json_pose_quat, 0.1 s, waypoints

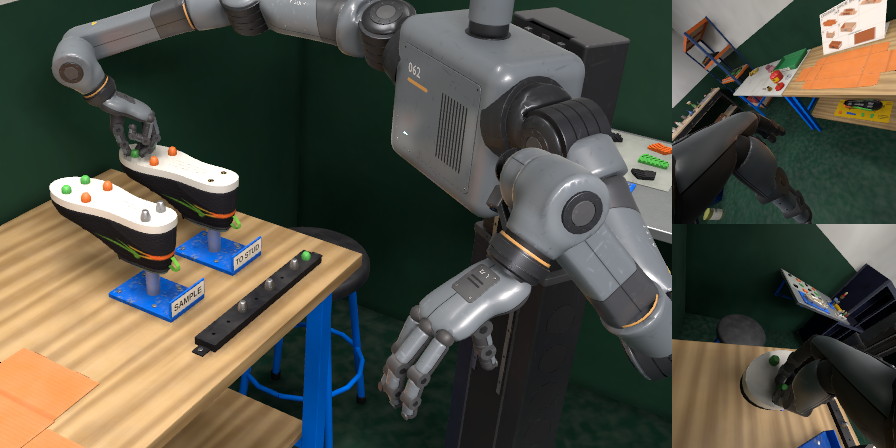R 453 -572 195, 0 -1 -100, -99 11 -1, 8, tips 17 33 124, 24 56 124, 6 60 124, -13 42 57. L 413 472 382, 0 0 -100, -100 0 0, 96, tips 17 13 122, 29 -106 123, 6 -107 125, -18 -107 121. Base. Camera 879 1078 978, -42 -77 -49, -89 45 5
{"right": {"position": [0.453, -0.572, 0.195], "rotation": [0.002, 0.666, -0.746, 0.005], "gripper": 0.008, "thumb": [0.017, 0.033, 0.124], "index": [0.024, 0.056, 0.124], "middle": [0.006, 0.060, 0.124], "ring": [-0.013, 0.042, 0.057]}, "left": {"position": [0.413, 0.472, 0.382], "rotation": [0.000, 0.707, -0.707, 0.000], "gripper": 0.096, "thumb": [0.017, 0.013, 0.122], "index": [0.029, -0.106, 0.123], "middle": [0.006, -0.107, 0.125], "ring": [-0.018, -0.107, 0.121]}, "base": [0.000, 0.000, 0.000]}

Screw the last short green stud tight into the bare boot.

{"right": {"position": [0.449, -0.569, 0.192], "rotation": [-0.002, 0.351, -0.936, 0.003], "gripper": 0.000, "thumb": [0.018, 0.048, 0.119], "index": [0.024, 0.053, 0.123], "middle": [0.006, 0.054, 0.122], "ring": [-0.013, 0.043, 0.056]}, "base": [0.000, 0.000, -0.001]}
